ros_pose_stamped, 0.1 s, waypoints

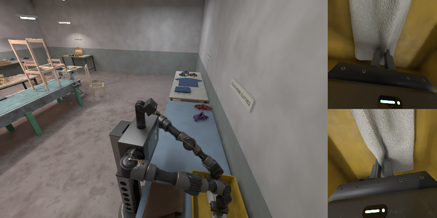R 648 -174 32, -5 0 -100, 100 7 -5, 11. L 628 37 33, -5 -1 -100, -100 -8 5, 13. Base. Camera 365 -721 1180, -18 84 -50, 97 22 2
right_pose: {position: {x: 0.6477, y: -0.1743, z: 0.0315}, orientation: {x: -0.680, y: -0.732, z: 0.017, w: 0.016}}
right_gripper: {position: 0.0110}
left_pose: {position: {x: 0.6284, y: 0.0370, z: 0.0326}, orientation: {x: 0.733, y: -0.680, z: -0.015, w: 0.019}}
left_gripper: {position: 0.0133}
base: {forward: 0.0000, left: 0.0000, turn_left: 0.000}

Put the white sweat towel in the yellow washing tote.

right_pose: {position: {x: 0.6470, y: -0.1745, z: 0.0298}, orientation: {x: -0.680, y: -0.732, z: 0.019, w: 0.018}}
right_gripper: {position: 0.0071}
left_pose: {position: {x: 0.6276, y: 0.0379, z: 0.0304}, orientation: {x: 0.732, y: -0.680, z: -0.016, w: 0.023}}
left_gripper: {position: 0.0076}
base: {forward: 0.0002, left: 0.0000, turn_left: 0.000}
